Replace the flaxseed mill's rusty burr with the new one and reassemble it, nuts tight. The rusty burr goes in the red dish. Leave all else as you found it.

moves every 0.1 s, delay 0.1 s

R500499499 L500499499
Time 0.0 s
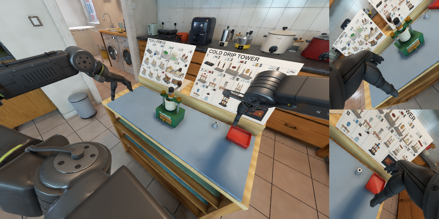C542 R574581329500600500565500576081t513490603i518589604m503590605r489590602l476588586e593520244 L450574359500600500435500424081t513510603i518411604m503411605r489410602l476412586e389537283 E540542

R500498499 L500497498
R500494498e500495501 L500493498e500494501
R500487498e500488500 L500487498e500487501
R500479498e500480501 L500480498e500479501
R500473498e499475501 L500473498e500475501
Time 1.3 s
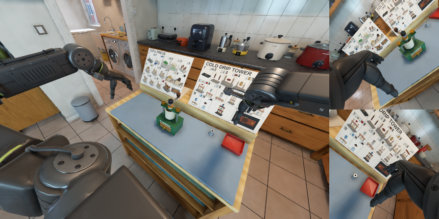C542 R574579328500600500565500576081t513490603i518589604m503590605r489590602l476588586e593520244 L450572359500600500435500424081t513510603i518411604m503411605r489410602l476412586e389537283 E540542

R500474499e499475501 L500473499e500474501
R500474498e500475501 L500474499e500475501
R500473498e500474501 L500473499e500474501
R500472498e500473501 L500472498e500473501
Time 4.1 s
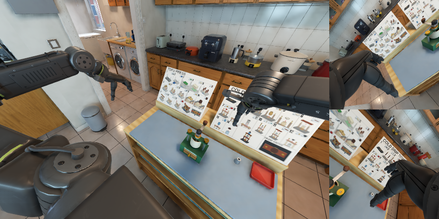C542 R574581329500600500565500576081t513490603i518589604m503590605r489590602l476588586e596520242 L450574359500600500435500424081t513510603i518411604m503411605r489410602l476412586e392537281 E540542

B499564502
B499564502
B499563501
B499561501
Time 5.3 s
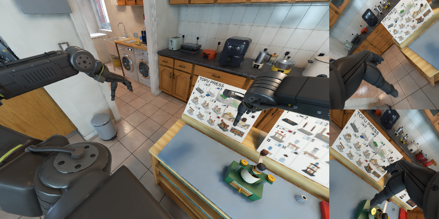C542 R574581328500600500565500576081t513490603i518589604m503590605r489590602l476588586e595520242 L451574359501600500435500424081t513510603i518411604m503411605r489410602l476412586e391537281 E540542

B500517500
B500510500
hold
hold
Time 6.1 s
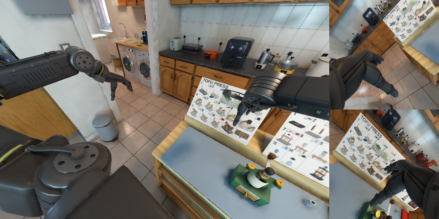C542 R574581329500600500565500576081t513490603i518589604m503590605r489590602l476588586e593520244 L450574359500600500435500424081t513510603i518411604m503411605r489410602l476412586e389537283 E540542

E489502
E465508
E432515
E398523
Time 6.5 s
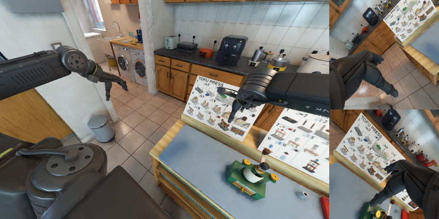C542 R567581334500600500559500581081t513490603i518589604m503590605r489590602l476588586e592520251 L441574356500600500441500419081t513510603i518411604m503411605r489410602l476412586e386536275 E536543

E372528
E358531
E360531
E375527
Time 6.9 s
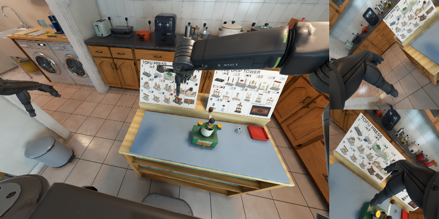C549 R506579355500600500512500599081t513490603i518589604m503590605r489590602l476588586e569518295 L386572312500600500488500401081t513510603i518411604m503411605r489410602l476412586e378534215 E507549

E404521
E441513
hold
hold
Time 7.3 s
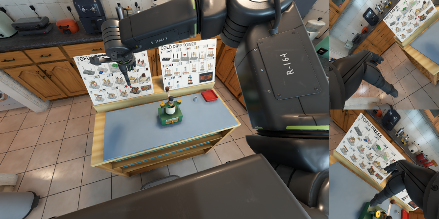C554 R458577349500600500473500596081t513490603i518589604m503590605r489590602l476588586e539516318 L363570264500600500527500404081t513510603i518411604m503411605r489410602l476412586e393532171 E484554

hold
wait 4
Rr500499500
Ri501500500m501500500r500483501l501493503
Ri502500500r501456489l503469505
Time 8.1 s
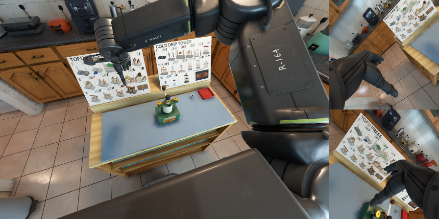C554 R456577348500600500471500596081t513490603i518589604m503590605r489589602l476588586e537516319 L363570261500600500529500404081t513510603i518411604m503411605r489410602l476412586e394532169 E483554

Rm502500500r502447464l506449489
Rr502463455l505454465
Rr501487465l504476460
Rl501496475
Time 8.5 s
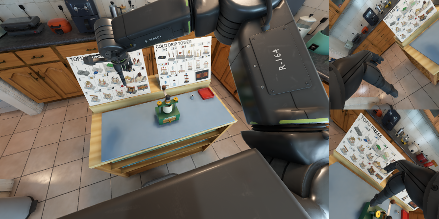C554 R456577348500600500471500596081t513490603i520589604m505590605r491534564l483533567e537516319 L363570261500600500529500404081t513510603i518411604m503411605r489410602l476412586e394532169 E483554

Rr500500496l500501491
Rr500500498
R501500498499501501500
R499502494495503505500l500500499e500500500
R495505488490507510500e501500500
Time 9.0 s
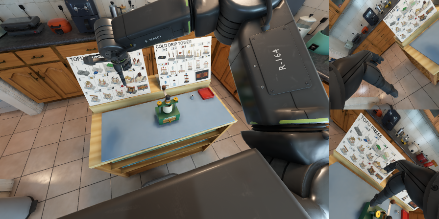C554 R456577348500600500471500596081t513489603i520589604m505590605r491534556l482533551e537516319 L363570261500600500529500404081t513510603i518411604m503411605r489410602l476412586e394532169 E483554

R491507481483511515500e501500500
R487508474476517520500e502500500
R483507468469523525500e503500501
R479504464462531529500e504500501
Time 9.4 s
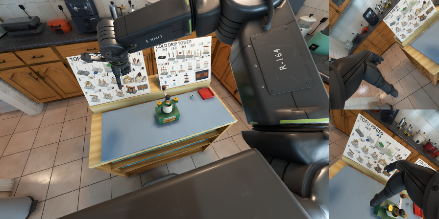C554 R452579342485598484481513597081t513489603i520589604m505590605r491534555l482533550e538516319 L363570261500600500529500404081t513510603i518411604m503411605r489410602l476412586e394532169 E483554

R476498462454538532500e505500501
R474491464446546533500e506500501
R472483470439554534500e507500501
R473476480431561532500e508500501
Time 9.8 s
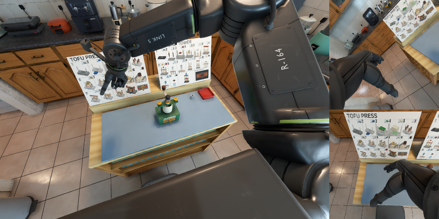C554 R443579329442569458507556583081t513489603i520589604m505590605r491534555l482533550e540515319 L363570261500600500529500404081t513510603i518411604m503411605r489410602l476412586e394532169 E483554

R476471492424567531500e509500501
R482470508418572529500e510501501
R490472523413576528500e511501501
R501479537408578528500
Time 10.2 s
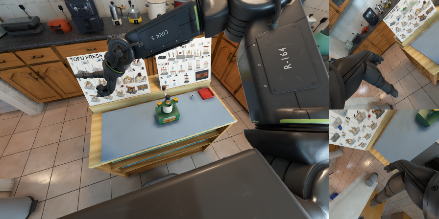C554 R432569326401511487511599503081t513489603i520589604m505590605r491534555l482533550e542515319 L363570261500600500529500404081t513510603i518411604m503411605r489410602l476412586e394532169 E483554

R513488548405580529500
R526501555405581530500
R538512556407582532500e510500501
R549524553412583533500e510499500
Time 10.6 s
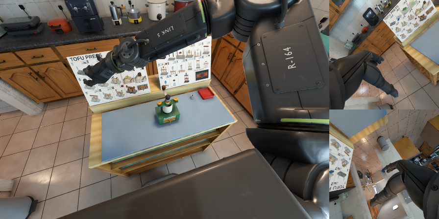C554 R434563343427513567445547431081t513489603i520589604m505590605r491534555l482533550e546515319 L363570261500600500529500404081t513510603i518411604m503411605r489410602l476412586e394532169 E483554

R558531545419585535500e509499500
R566537537427585535500e508499499
R572540526437585533500e508499499
R574541515447583530500e507498499
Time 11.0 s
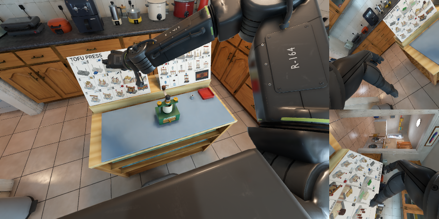C554 R453575360484571568404473506081t513489603i520589604m505590605r491534555l482533550e550515319 L363570261500600500529500404081t513510603i518411604m503411605r489410602l476412586e394532169 E483554

R574539505457581525500e505498499
R572534496466576520500e504498499
R567529489474570514500e503498499
R561523484480562509500e502499499
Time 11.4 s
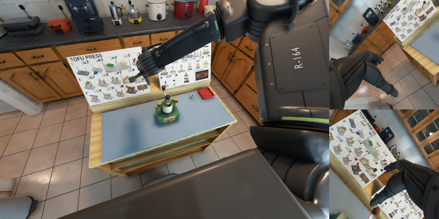C554 R478589362500597524463478590081t513489603i520589604m505590605r491534555l482533550e553515319 L363570261500600500529500404081t513510603i518411604m503411605r489410602l476412586e394532169 E483554

R552518482485553505500e501499499
R544514483489544502500e501499499
R533509485493534501500
R523505489496523499500
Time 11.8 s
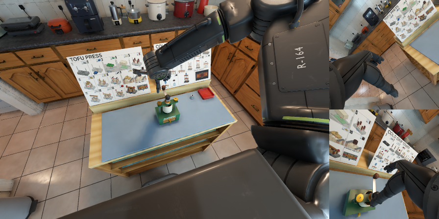C554 R496596356499600504528497596081t513489603i520589604m505590605r491534555l482533550e554514319 L363570261500600500529500404081t513510603i518411604m503411605r489410602l476412586e394532169 E483554

R514503493498513499500
hold
hold
hold
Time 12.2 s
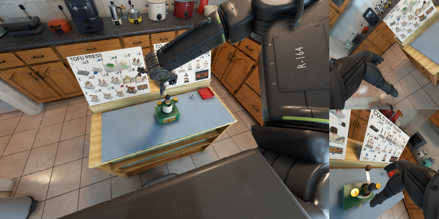C554 R502597353500600500547500588081t513489603i520589604m505590605r491534555l482533550e555514319 L363570261500600500529500404081t513510603i518411604m503411605r489410602l476412586e394532169 E483554

R501499499
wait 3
R502499499
hold
hold
R502499499
hold
hold
R501504500500509500500t500505501i500492501m500494500e484495499
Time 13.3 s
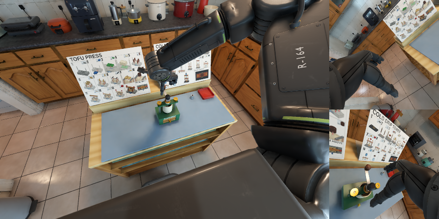C554 R502597353500600500547500588081t513489603i520589604m505590605r491534555l482533550e555514319 L363570261500600500529500404081t513510603i518411604m503411605r489410602l476412586e394532169 E483554

R501509502500520500500t500511501i500486501m500489500e471495499
R500515504500533500500t500511501i500486501m500488500e456498499
R499519505500542500500t500513500i500489500m500488500e455510503
R498521506500547500500t500512500i500489500m500488500e457520506
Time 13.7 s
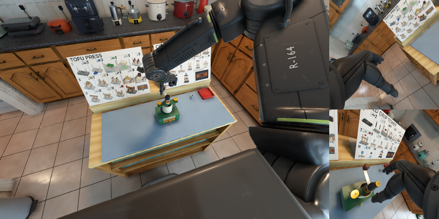C554 R502600354500600500563500578067t513499605i520576605m505580605r491534555l482533550e547513318 L362570261500600500529500404081t513510603i518411604m503411605r489410602l476412586e393532169 E483554

R499521506500547500500t500512500i500490500m500488500e459522505
R500519505500541500500t500506500i500498500m500497500e462518501
R500514503501532500500t501522497i499490499m500490498r500500499l500500498e468512498
R500508501501520500500t500502500i500498500m500496500r500500501l501500500e479508498
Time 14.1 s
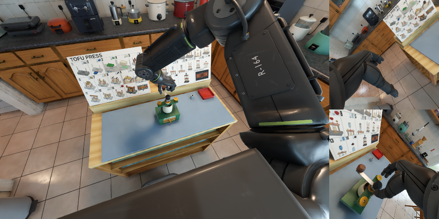C554 R502607356500600499594500535042t513512605i520565606m505567605r491534555l482533550e534519320 L363570261500600500529500404081t513510603i518411604m503411605r489410602l476412586e394532169 E483554

Rt501510498i500492499m500492499r501500500
Rt499493501i501503500m500501501r500500501l500500501
hold
hold
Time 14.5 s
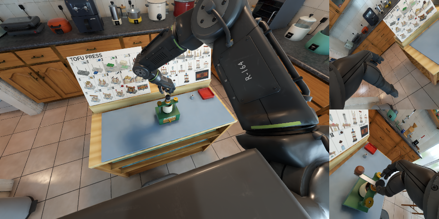C554 R501609356500600500598500518027t513521604i520560605m505561605r492534555l483533550e529521319 L363570261500600500529500404081t513510603i518411604m503411605r489410602l476412586e394532169 E483554

hold
R506505494t500499500
R510511490
R510517490
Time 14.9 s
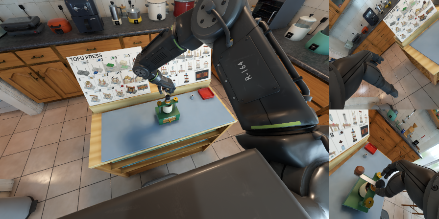C554 R501610356500600500598500518036t512515605i520564605m505563605r492534556l482533550e529521319 L363570261500600500529500404081t513510603i518411604m503411605r489410602l476412586e394532169 E483554

R507519494
R504515497
hold
hold
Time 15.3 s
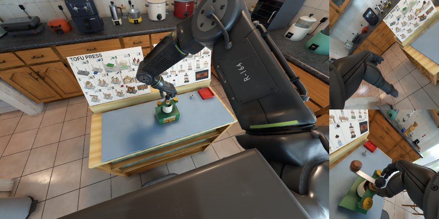C554 R504615354500600500598500518036t512515605i520564605m505563605r492534556l482533550e529523320 L363570261500600500529500404081t513510603i518411604m503411605r489410602l476412586e394532169 E483554

hold
hold
Rt500505500i500495500m500495500
R501499500500499500500
Rt500505500i500495500m500495500
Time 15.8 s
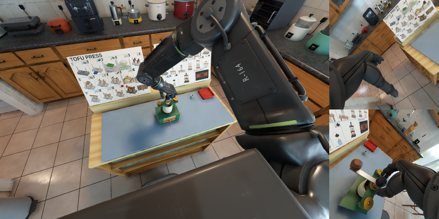C554 R504616354500600500598500519034t512516605i520563605m505563605r492534556l482533550e529523320 L363570261500600500529500404081t513510603i518411604m503411605r489410602l476412586e394532169 E483554

R501500499500498500500t500505500i500495500m500495500
R501500499500498500500t500504500i500495500m500495500
R501500499500497500500t500504500i500495500m500499500
R501499499500493500500t500504499i499498500m500497499
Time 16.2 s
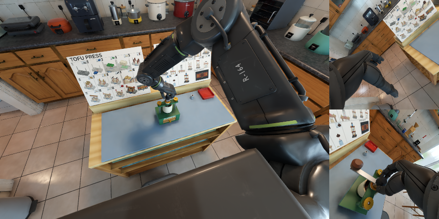C554 R504616354500600500598500520023t513521605i520557605m506557606r492534556l482533550e529523320 L363570261500600500529500404081t513510603i518411604m503411605r489410602l476412586e394532169 E483554

R501500499500486500500t501513496i499494498m499493497r500500498l500500498
R502500499500472500500t502521493i498490497m499489496l501500498e512492500
R502500499499458500500t502523492i498488496m499488495r500500497e529496505
R502499500500449500500i499488496l501501498e537496506
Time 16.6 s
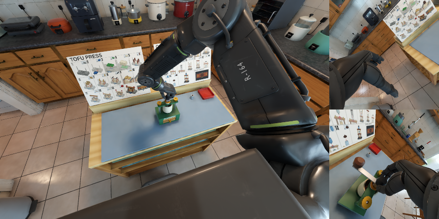C554 R504616354501600500594499534020t514523604i520556605m505556605r492534554l482533549e531522320 L363570261500600500529500404081t513510603i518411604m503411605r489410602l476412586e394532169 E483554

R501499500500448501500t499520494i499489497m501492497r500500498e540497505
R500499500500462501500t495517494i500490497m501494498r500500498l500500498
R499499500500479501500t495520493i499489497m501494498r500500498l500500498
Rt494518494i499490497m500494498r500500498
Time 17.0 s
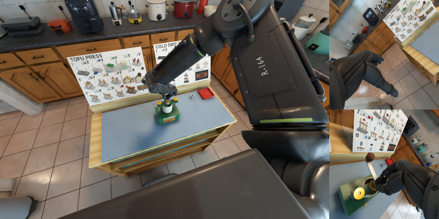C554 R504616354501600500562500579019t517523604i520556605m505554605r492534552l482534547e542521322 L363570261500600500529500404081t513510603i518411604m503411605r489410602l476412586e393532169 E483554

Rt496520493i499489497m500492497r500500498l500500498
Rt498522492i499488497m500490496r500500498
Ri499488496m500489495r500501498l500501498
R501500500500488500500t499520493m500490496e518508504
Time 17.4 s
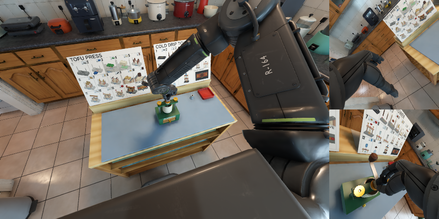C554 R504616354500600500556500583019t512524604i520556605m504555605r492534549l482533544e543520322 L362570261500600500529500404081t513510603i518411604m503411605r489410602l476412586e393532169 E483554

R501500499499465500500t499519493i498489496r500501499e550521507
R501500499499444500500t499518494i499490497m501491496r500501499l500501499e580538507
R501500499499432501500i499491498m501491497e593548500
R501499499500428502500t500516495e591553490
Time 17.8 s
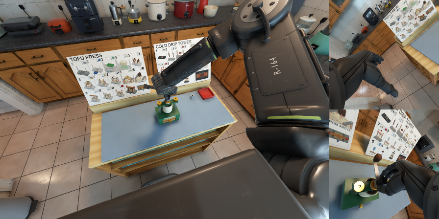C554 R504616354501600499528501596020t511524604i520556605m504556605r492535548l482535543e556525323 L363570261500600500529500404081t513510603i518411604m503411605r489410602l476412586e394532169 E483554

R502499499501427502500t502516495r500501499e577545482
R502499499501430501500e557533481
R501500499501437501500i499492498m500491497
R501500499500444502500
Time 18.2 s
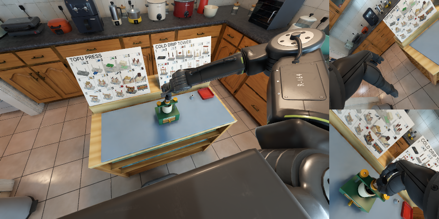C554 R503616353502600499449502586020t510523604i520555605m505556606r492536547l482535542e582540319 L362570261500600500529500404081t513510603i518411604m503411605r489410602l476412586e393532169 E483554

R501499500499449502500e505500497
R500499500500452502500e505517499
R500499500500453502500t503516496
R500499500500448501500
